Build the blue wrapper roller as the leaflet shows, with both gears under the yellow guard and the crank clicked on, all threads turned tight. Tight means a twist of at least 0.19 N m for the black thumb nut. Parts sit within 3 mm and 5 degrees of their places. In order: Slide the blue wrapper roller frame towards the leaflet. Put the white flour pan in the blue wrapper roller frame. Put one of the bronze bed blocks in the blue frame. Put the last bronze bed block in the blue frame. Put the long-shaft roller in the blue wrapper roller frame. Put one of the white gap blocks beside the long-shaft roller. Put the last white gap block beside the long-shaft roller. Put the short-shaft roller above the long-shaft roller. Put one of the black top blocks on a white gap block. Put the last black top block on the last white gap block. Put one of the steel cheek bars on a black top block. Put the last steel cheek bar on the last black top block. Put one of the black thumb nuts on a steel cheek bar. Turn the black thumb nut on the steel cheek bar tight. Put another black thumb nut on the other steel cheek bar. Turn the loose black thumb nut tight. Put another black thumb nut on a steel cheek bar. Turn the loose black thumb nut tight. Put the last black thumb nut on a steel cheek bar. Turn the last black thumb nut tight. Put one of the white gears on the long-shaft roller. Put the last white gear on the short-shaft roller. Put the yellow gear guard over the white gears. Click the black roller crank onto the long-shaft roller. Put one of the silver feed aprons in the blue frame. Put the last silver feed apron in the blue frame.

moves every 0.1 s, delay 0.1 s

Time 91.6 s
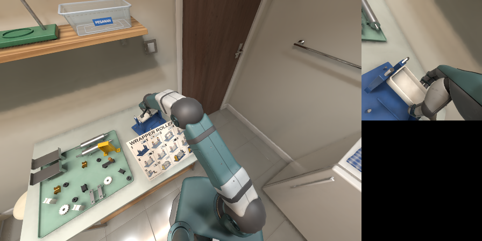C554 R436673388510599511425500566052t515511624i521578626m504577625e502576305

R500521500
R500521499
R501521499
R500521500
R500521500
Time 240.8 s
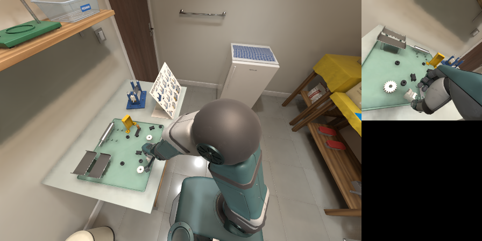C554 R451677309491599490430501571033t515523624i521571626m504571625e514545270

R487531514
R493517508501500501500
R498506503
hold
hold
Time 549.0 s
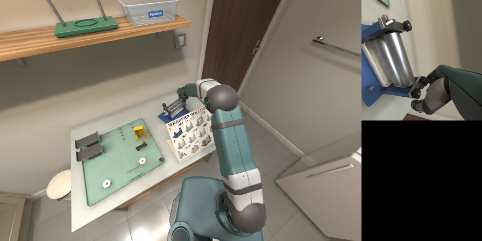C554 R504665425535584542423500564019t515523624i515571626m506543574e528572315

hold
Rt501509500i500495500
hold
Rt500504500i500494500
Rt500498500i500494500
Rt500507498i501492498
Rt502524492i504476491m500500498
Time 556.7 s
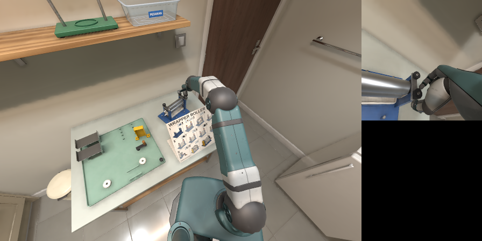C554 R505666426506600503470499595019t514523624i515571625m506544571e530577319

R495501495517464474500m500500502
R496501495516473480500
R499501496512483487500
R500501498507492493500m500500501
hold
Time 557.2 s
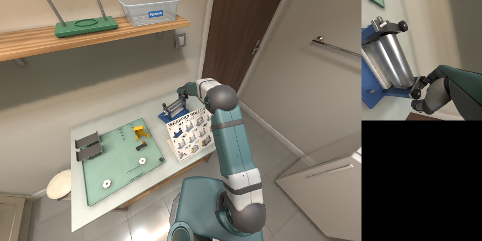C554 R504666425534586539425500566018t515523624i515571625m506544574e529572315

hold
hold
Rt501504500i500495500
hold
Ri500495500
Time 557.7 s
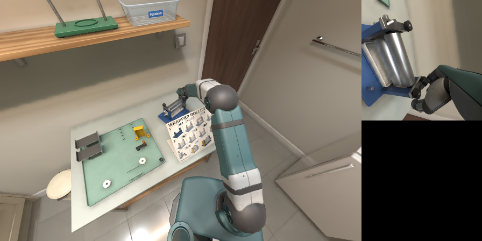C554 R504666425535584542423500564016t515525624i515568625m506544574e528572315

R500500500500500500500t500503500i500495500
Rt500503500i500495500
Ri500500499
Rt500503500i500501499
Rt500506499i501490498
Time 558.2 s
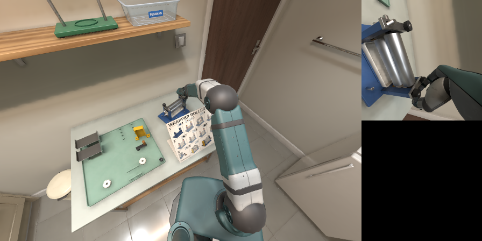C554 R504666425535584542423500564011t515529624i515565625m506544574e528572315

Rt502521493i504474492m500500497
Rt504535484i507461481
R501500500498502502500t504537481i508460478m500500497
R501499501494507505500t503532485i507466482m500500497
R501498503489514511500t502527488i505469485m500500497
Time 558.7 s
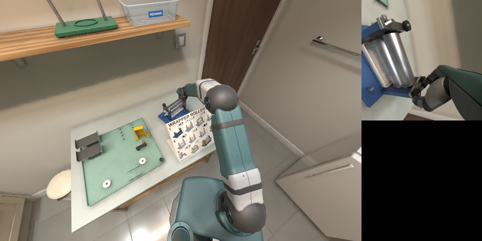C554 R504666425534585539425500566006t516532624i516563626m506544571e528572315

R502498504484524518500t502523491i505473488m500500497
R504498504483533524500t503521492i504478491m500500497
R505498504485540528500t504519494i502480493m500500497
R506498503489539527500t507518495i502483494m500500497
R506499501494531521500t509517495m500500497
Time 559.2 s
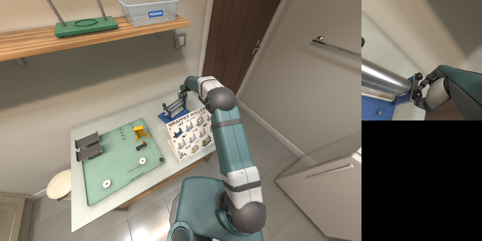C554 R504666426507600503468499595007t509530623i517561625m506544566e530577319

R506499500497519513500t512517495i502485495m500500497
R505499500499509506500t513516495i501486495m500501498
Ri501485495
Rt514518495i501483494m500501499
Rt514521493i502482493
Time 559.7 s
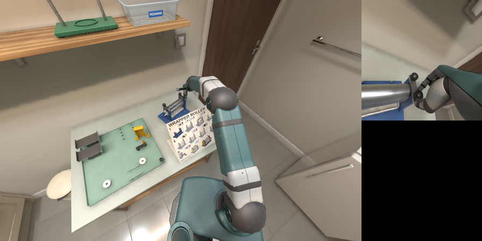C554 R504666426491600499492500600008t508530623i516562625m506545563e531577319

Rt508511498i501491497
Rt499500500i501500500
Rt499498500i500502500m500500501
Rt500496500i500504500
R502500500500499499500t502494500i499506500m500499503
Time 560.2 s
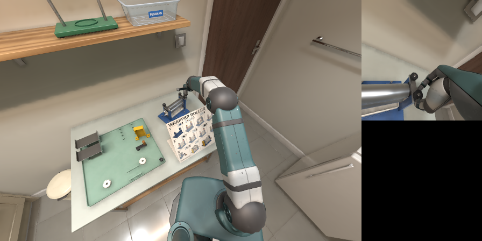C554 R504665426491600499492500600011t508528623i517564626m506545563e531577319

Rt505495501i499506500m500499506
R500500500501496497500t505497501m500500506
R499500500501490493500t504499501i499502500m500500506
R497500499504479486500t503500500m500499505
R496500498507468478500
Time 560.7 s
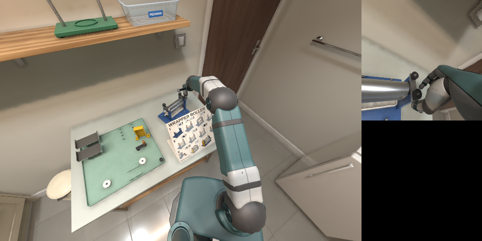C554 R504665426499600500481500598020t513523624i515571625m507544570e531577319

R496500496512462473500m500500502
R496501495516462472500m500500502
R497502495517468476500
R498502496515478483500
R499501498510488490500
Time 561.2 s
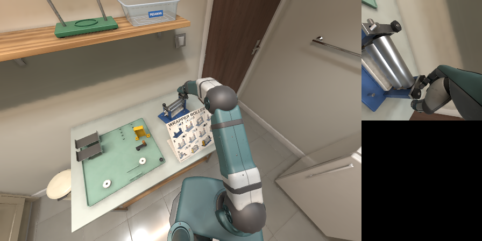C554 R504666425533588534428500569019t515523624i515571625m507543574e529573317

R500500499504495496500
hold
hold
Rt500504500i500495500
hold
Rt500504500i500494500
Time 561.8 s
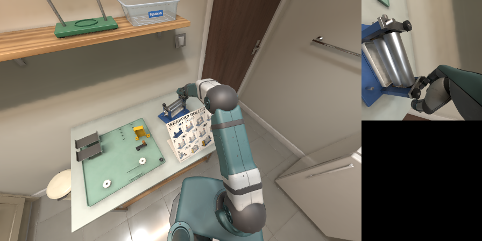C554 R504666425535584542423500564016t515525624i515569626m507543574e528572315

Rt500504500i500494500
Rt500504500
Rt500504500i500499499
Rt501514496i502484495m500500499
Rt503528489i506470487m500500497
R500500500498502502500t504533485i507465483
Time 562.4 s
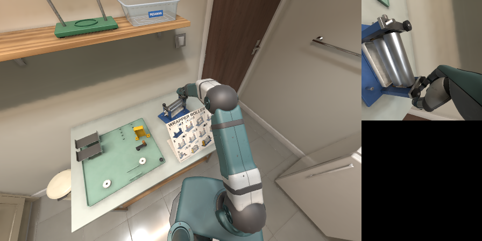C554 R504666425535584541423500564010t515529624i515564625m507543574e528572315

R500499500494506505500t503531486i506467484m500500497
R501499501489514511500t503530487i506468485m500500497
R502498503485524518500t504528489i506470487m500500497
R503498503483533525500t504526490i505472488m500500497
R505499503484540529500t504523492i504474490m500500497
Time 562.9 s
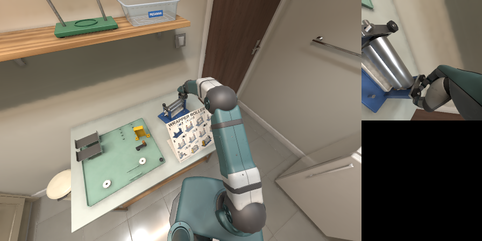C554 R504666425528593523437499578007t514531624i516563625m507543569e529574317

R506499502489538527500t507520493i504478492m500500497
R505500501493530521500t509517495i503481493m500500497
R503500499497519513500t510515496i499483494m500500497
R503500499499509506500t511514496i499484494
Rt513513497i499485495m500501498
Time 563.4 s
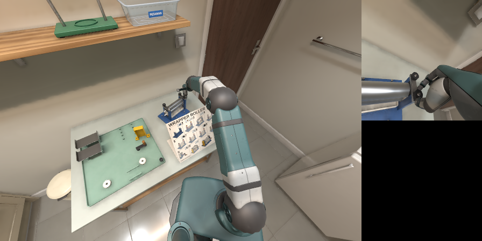C554 R504665426493600499489500599006t508531623i518562625m507544565e531577319

Ri500486495
Rt514514496
Rt507507499i501493498
R502500500t499500500i500499500m500499501
Rt499498500i500502500
Rt499496500i499504500
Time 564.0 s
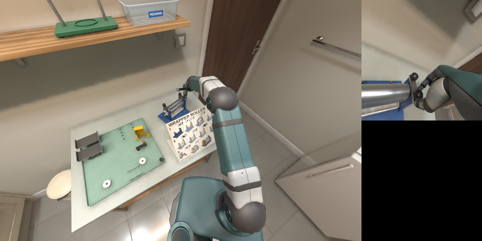C554 R504665426491600499491500600009t508529624i516563626m507544563e531577319

Rt502492500i499508500m500500503
Rt505493500i499508499m500500506
Rt506496501i500505500m500500506
Ri500501500m499500506
Rm499500505
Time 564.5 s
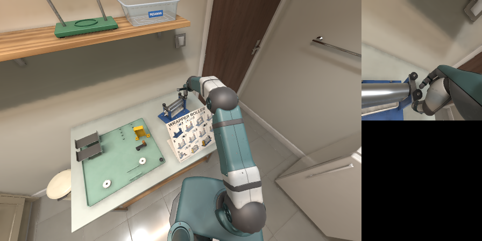C554 R504665426491600499491500600021t513522624i515572625m507543570e531577319

Rt502501500
hold
Rt505502500i500503500m500500502
Rt529516497i500523499m500500514
Rt548536485i502545491m498528545
Rt547554468i507559478m497580545
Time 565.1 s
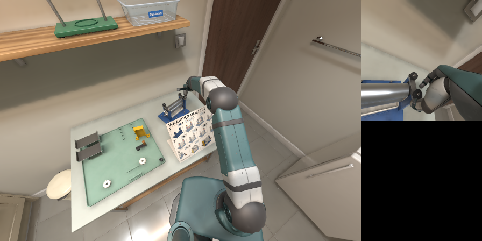C554 R504665426491600499491500600020t523525625i515578626m506543577e531577319

Rt521562457i509546476m499602517
Rt493551462i509527481m501580488
Rt484531477i505511490
Rt488512491i503503497m500508493
Rt496498504i502493507m500476514
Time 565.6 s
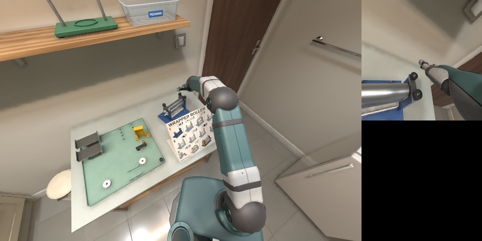C554 R504665426491600499491500600028t561600577i526641600m504646609e531577319

Rt494488513i502481516m500420512
Rt487481518i502476518m501397472
Rt479480516i502482512m501422444
Rt482486509i501489506m501469448
Rt489495500i500491504
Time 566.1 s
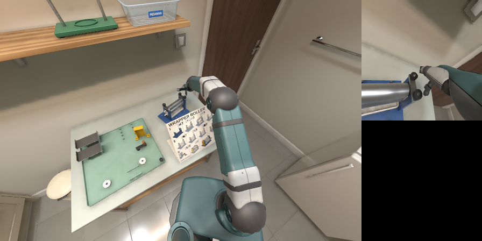C554 R504665426491600499491500600000t544586592i529619617m505543591e531577319

Rt496498498m500500493
Rt500498500m500501495
R500490500t500497501m500501496
R500474500
R500458498
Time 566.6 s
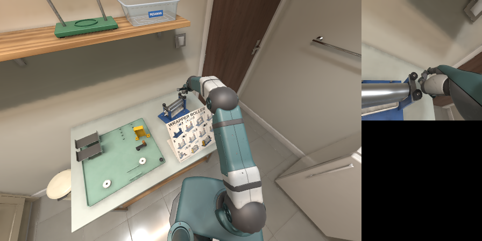C554 R504664426491600499491500600000t533579594i529610621m505540565e531576319

R500448493
R498451480498498499500
R494463464497497498500
R491477451497495498500
R490486445497495498500
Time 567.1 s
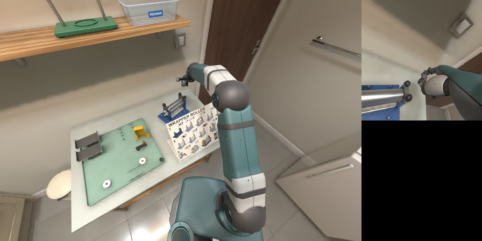C554 R503642418492600498489502599000t533578594i529610621m505540564e532563308

R489491442496494498500
R488493442495494498500
R488493441495493498500
R488493442496493498500
R488493442496492498500
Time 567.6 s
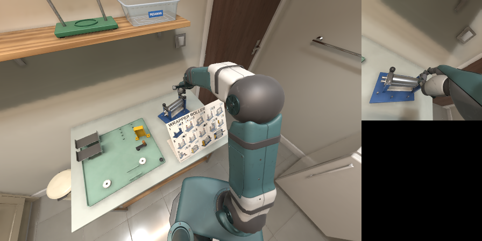C554 R498637389496600492479507598000t533578594i529610621m505540564e534546288

R488493442496492497500
R487493441495491497500
R487493441496491497500
R487493441496490497500
R487493441496490497500
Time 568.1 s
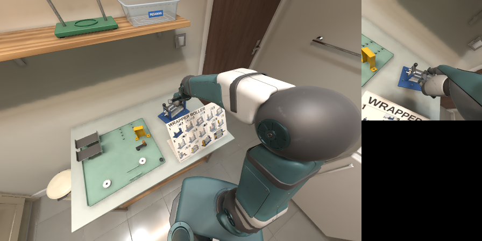C554 R493633359502599486465513593000t533578594i529610621m505540564e537538267

R486493441496489497500
R486492441496488497500
R486492440496487497500
R486493440497486497500
R486497442497485497500
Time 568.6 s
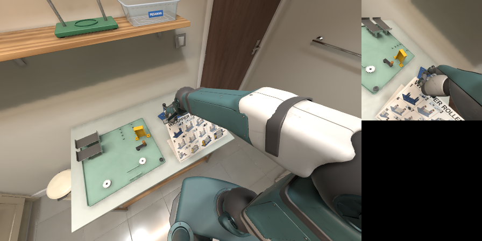C554 R488629329510598483448520583000t533578594i529610621m505540564e545535248

R486503445497485497500
R488514455497488498500
R491527470498492499500
R493535483498496499500
R495537492
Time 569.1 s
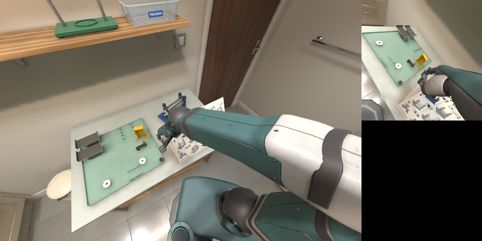C554 R484633306518597483432525569000t533578594i529610621m505540564e552536241

R497536496
R499535498
R500535499
R500535499
R500535499
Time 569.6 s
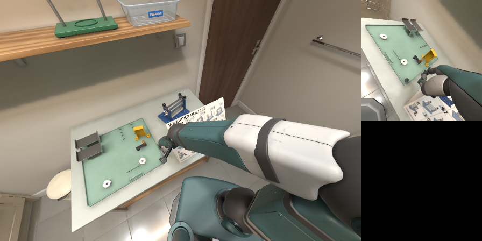C554 R483652303519596481431527568000t533578594i529610621m505540564e543535250

R500535500
R500535500
R500535500
R500535500
R500536500
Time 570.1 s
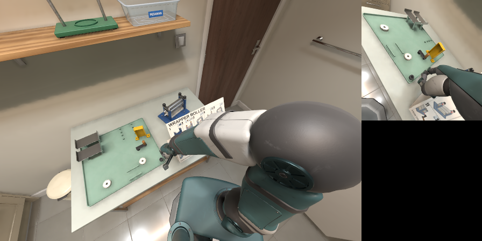C554 R483670303519596481431527567000t533578594i529610621m505540564e530538263

R500535500
R501533500
R501524500
R500512499
hold
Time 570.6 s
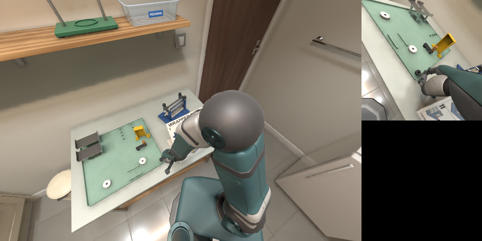C554 R483687303519596481431527568000t533578594i529610621m505540564e516546276

hold
hold
hold
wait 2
R501508501
R501516501
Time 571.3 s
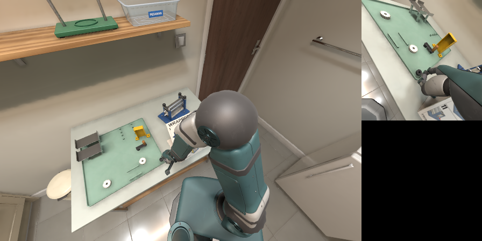C554 R483688303519596481431526568000t533578594i529610621m505540564e516546277

R501517500
R500513500
hold
R500502500
R500500500
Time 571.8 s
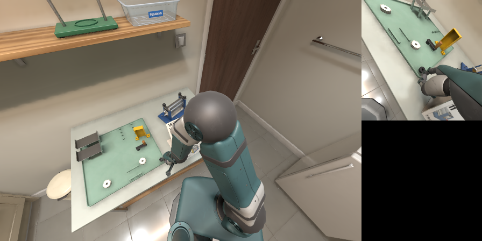C554 R483695303519596481431526568000t533578594i529610621m505540564e511551282

hold
R499500500
R493500503500499500500
R487500507500498500500
R483500508500498500500
R483500508500498500500
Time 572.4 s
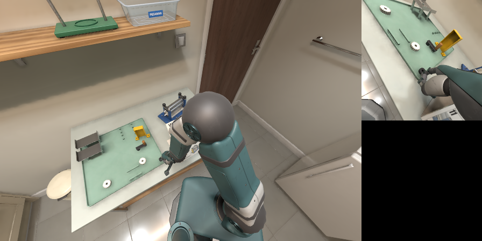C554 R480695305519597482430526567000t533578594i529610621m505540564e509551282

R483500508
R484499507500498500500
R489499504
R496498501
R501487500
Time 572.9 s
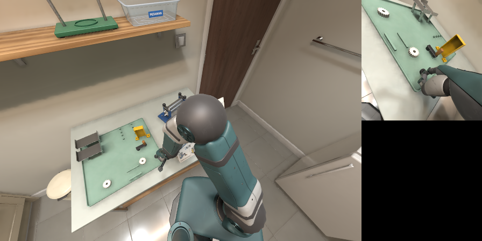C554 R472695308520596482428527564000t533578594i529610621m505540564e507553282

R503477499
R503481499
hold
hold
hold
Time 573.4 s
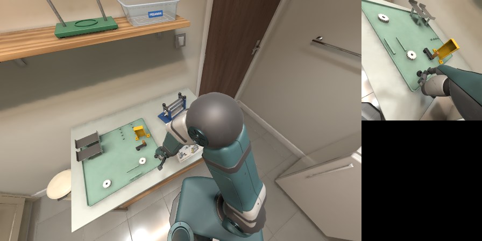C554 R473688308520597483428526565000t533578594i529610621m505540564e511549278

hold
hold
hold
hold
hold
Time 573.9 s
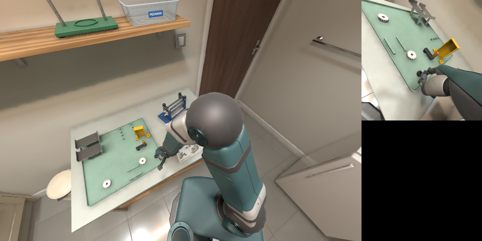C554 R473688308520596483428526564000t533578594i529610621m505540564e511549278

Rt499494508i498500500
Rt497472524i494499501m500501503
Rt491443531i490497502m501502507
Rt487427523i489496502m501501507
Rt485434507m501501506
Rm500502504
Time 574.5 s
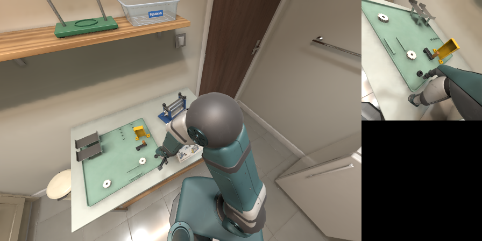C554 R473688308520596483428526564042t523517628i518607623m506542571e511549278

hold
Rt498493498
hold
hold
R500486500t500511502i500485502
R500471500i500482502
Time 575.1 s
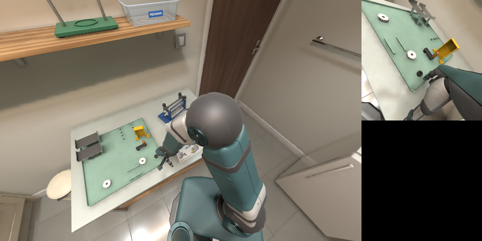C554 R473688308520596483428526564072t515488623i516606624m506544574e511549278

R501458500t500512501i500485501
R499456501501500501500t500510500i500489500
R491471506503500503500t500509500i500489500
R483492511505499505500t500509500i500489500
R478517514506499507500t500510500i500489500
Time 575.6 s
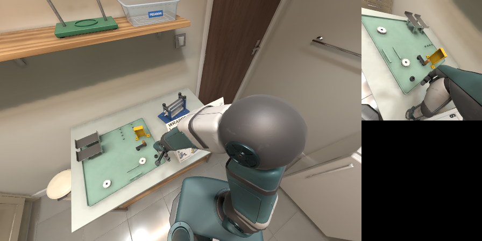C554 R471671309517597485428523565044t515504625i516583626m506544574e523541268

R477534514507499508500t500509500i500495500
R478542512507499508500t500509500i500496500
R479542512507499508500t500508500
R482536510506499507500t501507499i501488498m500500499
R487529507504499505500t500503500i500499500m500500501
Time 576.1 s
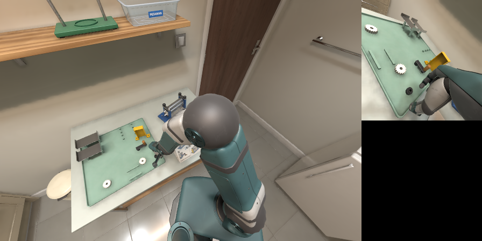C554 R460686317505600496424507565026t515518625i516573626m506544574e508551280

R493516504503500503500m500500501
Rt499500500m500500501
Ri499502500
R500500500
R499500500500500500500
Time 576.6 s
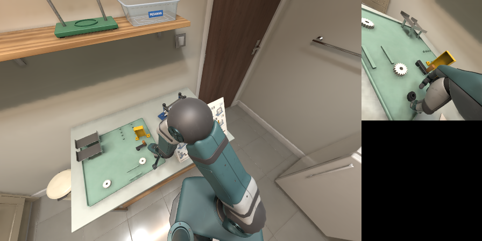C554 R456693319500600500424500565021t515521625i516572626m506544575e502557285

R500500500
hold
hold
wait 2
R500512500
R501522499
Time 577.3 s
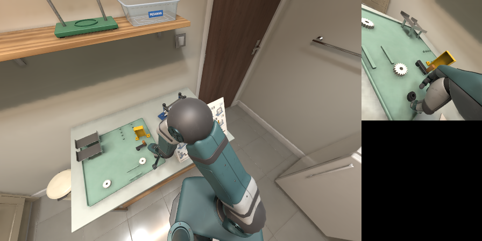C554 R456694319500600500424500565021t515521625i515572625m506544575e502557285

R501519500
hold
hold
R500500499
Rt500506500i500495500
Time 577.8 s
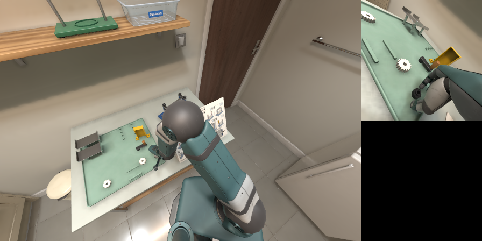C554 R456700319500600500424500565021t515521625i515572625m506544575e498562288

hold
Ri500495500
Rt500505500i500495500
Rt500505500i500495500
Ri500494500
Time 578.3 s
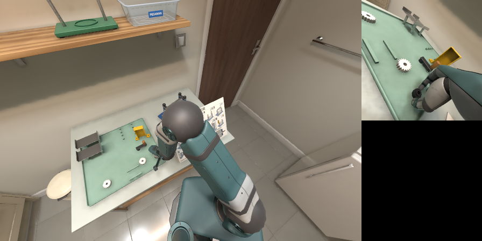C554 R456700319500600500424500565013t515527625i515567626m506543574e498562288

Rt500501500i500498500
Rt501504498i501495498m500500499
Rt501508497i502492497m500500497
hold
Rt500508498m500500497
